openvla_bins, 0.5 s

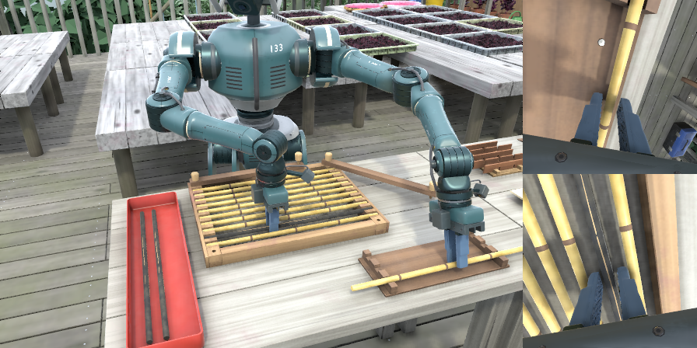R 26 123 1011, 3 88 48, 26 46 -85, 19. L 413 180 886, 12 98 17, 25 14 -96, 19. Base. Camera 1429, -2 -88 -48

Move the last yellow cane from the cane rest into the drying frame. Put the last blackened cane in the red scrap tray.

128 128 128 128 128 128 0 128 127 127 128 128 128 0 128 128 128
